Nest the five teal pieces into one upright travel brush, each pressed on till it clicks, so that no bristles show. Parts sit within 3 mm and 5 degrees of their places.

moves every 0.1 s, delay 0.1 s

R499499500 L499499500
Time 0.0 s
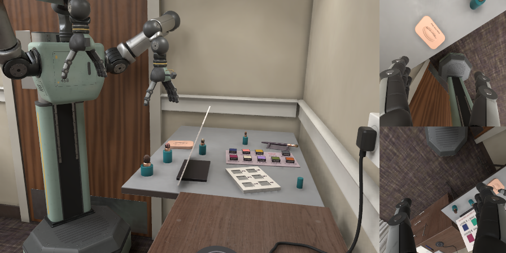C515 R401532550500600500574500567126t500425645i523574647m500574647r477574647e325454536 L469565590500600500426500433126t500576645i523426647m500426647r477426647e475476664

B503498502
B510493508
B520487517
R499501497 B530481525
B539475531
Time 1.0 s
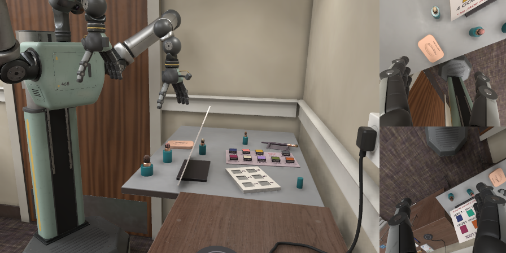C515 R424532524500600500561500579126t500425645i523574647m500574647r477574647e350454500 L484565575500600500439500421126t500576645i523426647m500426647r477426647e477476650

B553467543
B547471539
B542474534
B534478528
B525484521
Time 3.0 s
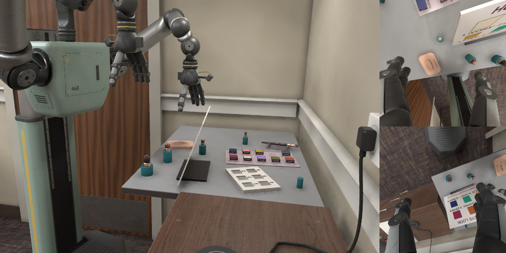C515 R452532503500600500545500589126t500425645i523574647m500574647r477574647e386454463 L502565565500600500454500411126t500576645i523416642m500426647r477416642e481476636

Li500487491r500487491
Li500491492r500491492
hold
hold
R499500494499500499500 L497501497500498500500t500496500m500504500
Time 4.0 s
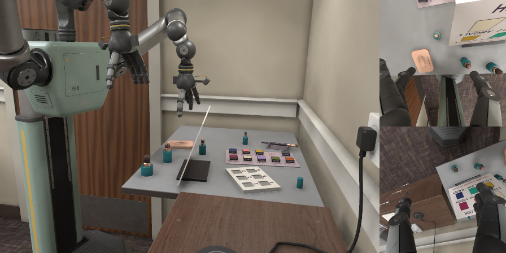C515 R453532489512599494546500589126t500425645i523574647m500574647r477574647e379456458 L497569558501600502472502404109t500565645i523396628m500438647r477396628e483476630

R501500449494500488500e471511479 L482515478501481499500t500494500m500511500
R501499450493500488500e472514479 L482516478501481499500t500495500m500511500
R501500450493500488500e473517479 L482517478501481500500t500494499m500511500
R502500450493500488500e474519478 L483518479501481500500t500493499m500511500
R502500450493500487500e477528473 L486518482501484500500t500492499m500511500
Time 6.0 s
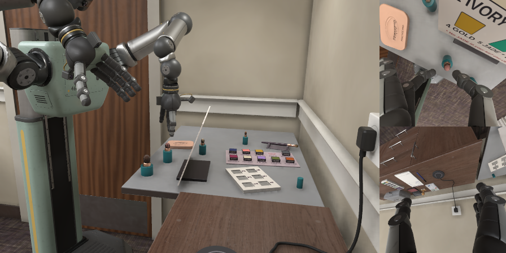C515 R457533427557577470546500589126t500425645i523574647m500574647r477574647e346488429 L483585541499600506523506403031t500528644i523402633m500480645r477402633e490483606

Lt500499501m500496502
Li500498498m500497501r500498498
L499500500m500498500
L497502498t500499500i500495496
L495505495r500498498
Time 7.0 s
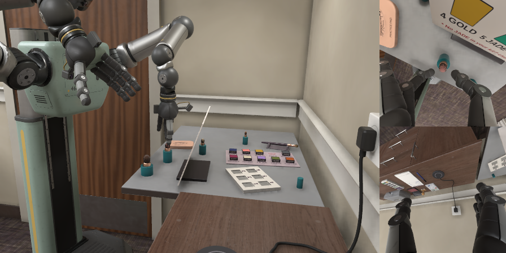C515 R457533427557577470546500589126t500425645i523574647m500574647r477574647e346488429 L481594537499600506523506403033t500526645i523398630m500476647r477405636e492487600

L500516501t500498500m500502500r500493494
L500510502t500495500m500505500
L499505502t500495500
Lt500495500m500505500
Lt500495500m500505500
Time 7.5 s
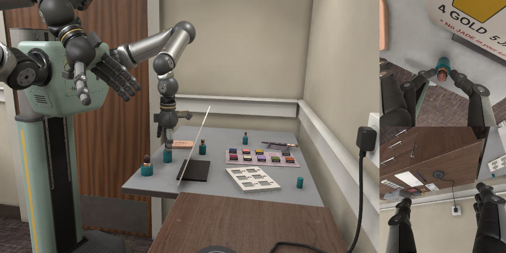C515 R457532427557577470546500589126t500425645i523574647m500574647r477574647e346488429 L480601537499600506523506403025t500523645i523398630m500480647r477400631e494493598

Lt500495500m500505500
Lt500495500m500505500
Lt500499499m500502499
Lt500496498i500501500m500508497r500499499
L500498501t500492496i500503503m500514494r500502502
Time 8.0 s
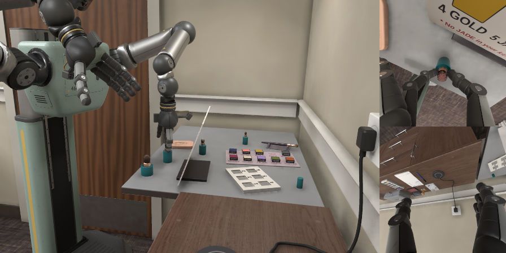C515 R457532427557577470546500589126t500425645i523574647m500574647r477574647e346488429 L480601537499600506523506403019t500519645i523398630m500483647r477400631e494493598

L500490501t500489496i500507505m500516493r500506505e496492500
L499479500i500507505m500515494r500508506
L496467495i500506505r500508506
L493461488t500491497i500507504r500506504
L488463477t500491497i500507504r500506504
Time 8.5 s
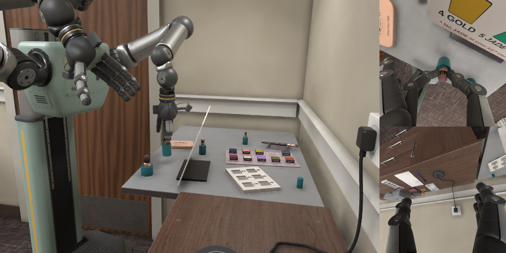C515 R457532427557577470546500589126t500425645i523574647m500574647r477574647e346488429 L480590536499600506523506403012t500517644i523407637m500487645r477408638e492487599

L484469467t500492498i500507504m500510497r500505503
L481475460t500496499i500507504m500505499r500505503
L480480459t500497499i500507504m500504499r500503501e482490461
L480487459i500504502e481494461
L481493461i500501500r500501500
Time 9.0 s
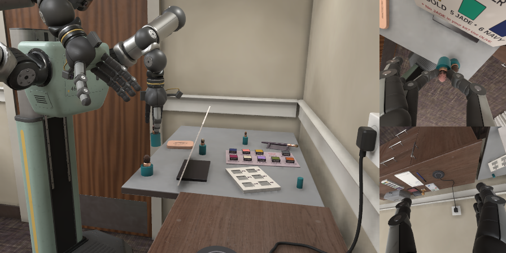C515 R457533427557577470546500589126t500425645i523574647m500574647r477574647e346488429 L470576516499600506522506403013t500517644i523418643m500486646r477415642e483479585

L487505473i500498499r500502501
L493513487
L498511496
Lr500499500
hold
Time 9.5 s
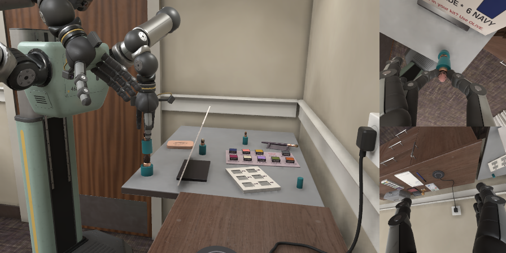C515 R457533427557577470546500589126t500425645i523574647m500574647r477574647e347488429 L465579505499600506522506403013t500517644i523416642m500486646r477417642e479482572

hold
L498500502
L497501503
L497503503
L497505503
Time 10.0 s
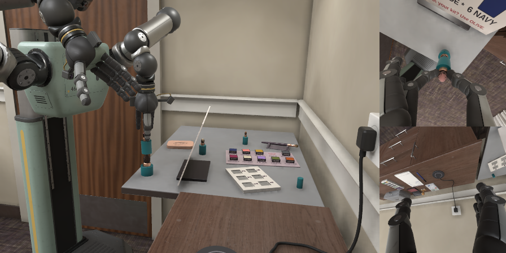C515 R457533427557577470546500589126t500425645i523574647m500574647r477574647e346488429 L464580506499600506522506403013t500517644i523416642m500486646r477415642e479482572

L498511502
L499516501
L500518501
L500517502
L500515502
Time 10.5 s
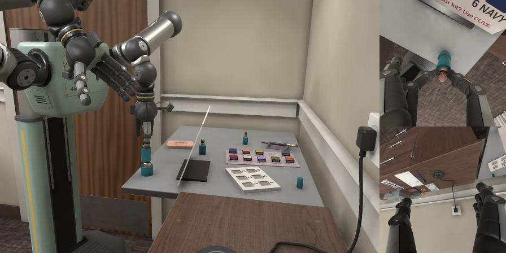C515 R457533427557577470546500589126t500425645i523574647m500574647r477574647e347488429 L464588506499600506522506403013t500517644i523416642m500486646r477415642e480486571

L499513502
L499510502501500500500
L499510503m500506498r500500499
L499513503502500501500t500496499i500502501m500507498r500501500
L499514503t500497500i500500499m500506499
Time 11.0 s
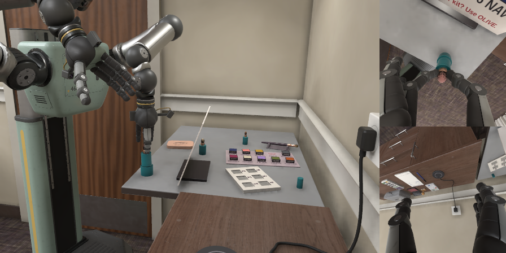C515 R457532427557577470546500589126t500425645i523574647m500574647r477574647e347488429 L464592506499600507523507403013t500516643i523416642m500485645r477416642e481489569

L499515504i500498499m500507499r500499499
L498515505i500495498r500497498
L498515505502500501500i500495497r500496498
Li500496498r500495498
Li500497498r500496498
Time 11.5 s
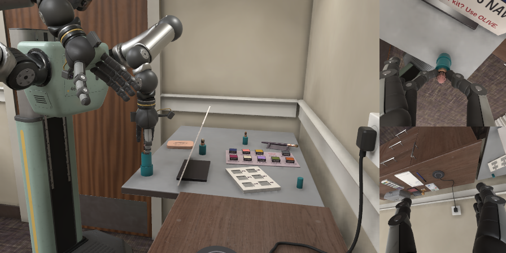C515 R456532427557577470546500589126t500425645i523574647m500574647r477574647e347488429 L464593506498600507523507403013t500515643i523413641m500484645r477413640e482490568

hold
L497514505
L497509504500500500500
L497503504499500500500
L497498503499501500500
L498495502
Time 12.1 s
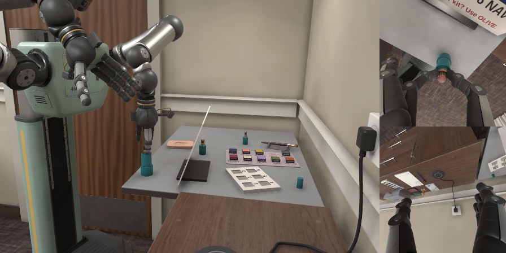C515 R457533427557577470546500589126t500425645i523574647m500574647r477574647e347488429 L464592506498600506523506403013t500516644i523410639m500485645r477410639e482490569

L498493501i500499499m500506498
L498491501t500495498m500507497
L499493501t500493498i500501500m500509497r500501501
Lt500492497i500503502m500510496r500503502
Li500505503m500511496r500504502
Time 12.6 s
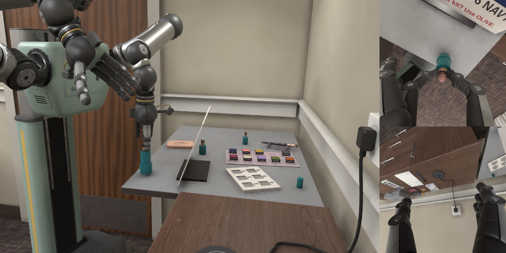C515 R457532427557577470546500589126t500425645i523574647m500574647r477574647e346488429 L464589506498600506522506403013t500516644i523410639m500486646r477410639e481488570

Lt500495498i500506504m500508497r500504502
Lt500496498i500505503m500506498r500503502
Lr500503502
Li500501500r500502501
Lt500496499r500501500
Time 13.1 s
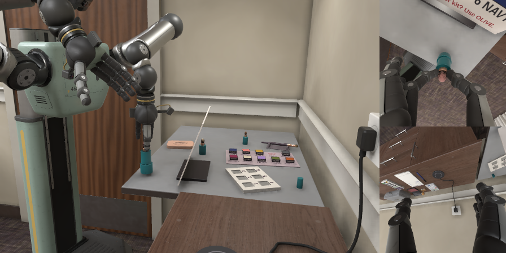C515 R457532427557577470546500589126t500425645i523574647m500574647r477574647e346488429 L464589506498600506522506403013t500516644i523416642m500486646r477415642e481488570

hold
L500503501
L500507501
L499507502
L499504502t500496499m500504499e499500497
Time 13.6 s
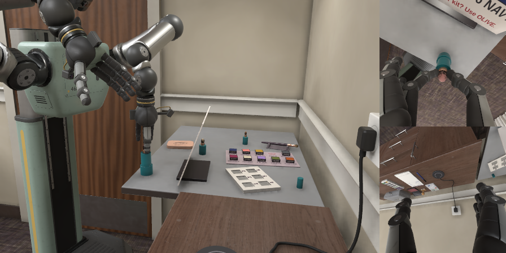C515 R457532427557577470546500589126t500425645i523574647m500574647r477574647e347488429 L464591506498600506522506403013t500516645i523416642m500486646r477416642e482489570

L499503501t500499500m500502500
L499504501t500501500m500499500
hold
Lt500502500
Lt500502500m500499500
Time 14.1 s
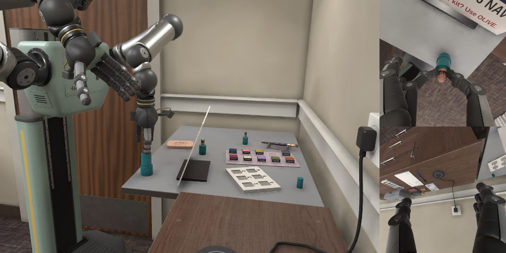C515 R457533427557577470546500589126t500425645i523574647m500574647r477574647e347488429 L464592506498600506523506403016t500517644i523416642m500483646r477416642e482489569

Lt500504500m500498500
Lt500508500i500494497m500494500r500494497
Lt500510500i500488492m500492500r500489493
Li500485490r500486491
Lt500503500m500497500r500488491
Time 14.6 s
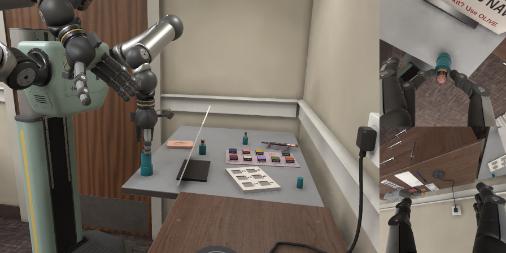C515 R457533427557577470546500589126t500425645i523574647m500574647r477574647e346488429 L464593506498600506522506403030t500525645i523409638m500477646r477409638e482489569

L499493501t500498500i500491493m500503500r500491493
L499483501t500494499i500497498m500509498r500497497
L503473507500498501500t500498500i500496497m500502500r500497497
L510466515499495502500m500501500
L518464525499492503500t500496499i500501501m500506499r500501501
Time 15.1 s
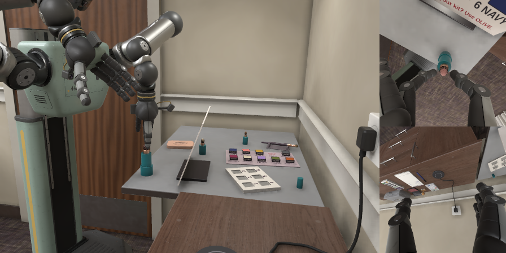C515 R457533427557577470546500589126t500425645i523574647m500574647r477574647e346488429 L465585507497600506524506403026t500524644i523398630m500480646r477399630e481486572

L525468534499489505500t500501500i500500499m500500501r500499499
L527474539498488506500t500496500i500501501m500506499r500501501
L528476540498487505500t500501501i500499499m500496501r500499499
L529477541498487505500t500500501i500499499r500499499e502490551
L529477541498487505500e496487550
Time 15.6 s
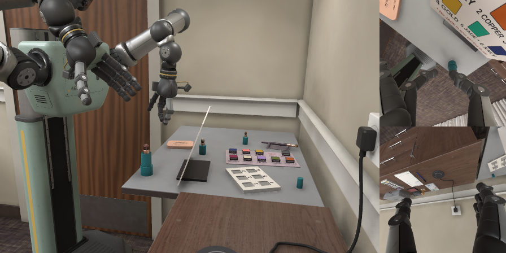C515 R457532427557577470546500589126t500425645i523574647m500574647r477574647e346488429 L479569526488599501544506411023t500522644i523397629m500482646r477398630e488480597

L528477540497487505500i500498498e496493547
L528477540497487505500e497499545
L529478541497487505500e495500543
L529478541496487505500e489495538
L529478541496487505500e487495535
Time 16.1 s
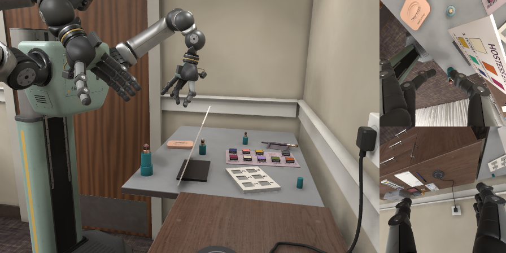C515 R457532427557577470546500589126t500425645i523574647m500574647r477574647e346488429 L496557547479597491564506424027t500523645i523399631m500479646r477398629e486477624

L529478541496487504500e489499530
L529486539497489503500
L531499538498491503500
L527517529499494502500
L519537514
